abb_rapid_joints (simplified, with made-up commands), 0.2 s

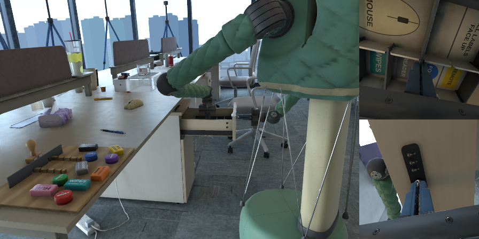R joints 3 63 -71 115 -102 -49 47, 450 -250 605, 87 49 0, 0 0 -100, 4. L joints 60 12 -97 88 60 -76 20, 641 -154 565, 0 0 -100, 87 48 0, 2. Torso joints 636. Base. Camera -412 1295 1140, 64 -71 -29, -75 -66 -5
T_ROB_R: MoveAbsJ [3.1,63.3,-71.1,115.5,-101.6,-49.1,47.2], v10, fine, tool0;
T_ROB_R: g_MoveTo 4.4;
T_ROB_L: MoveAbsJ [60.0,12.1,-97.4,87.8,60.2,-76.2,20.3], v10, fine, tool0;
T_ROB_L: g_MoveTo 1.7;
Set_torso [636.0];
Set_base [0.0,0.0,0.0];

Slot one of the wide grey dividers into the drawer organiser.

T_ROB_R: MoveAbsJ [3.0,63.4,-71.1,115.4,-101.5,-49.3,47.3], v10, fine, tool0;
T_ROB_R: g_MoveTo 0.1;
T_ROB_L: MoveAbsJ [59.9,12.0,-97.4,87.7,60.2,-76.2,20.3], v10, fine, tool0;
T_ROB_L: g_MoveTo 13.7;
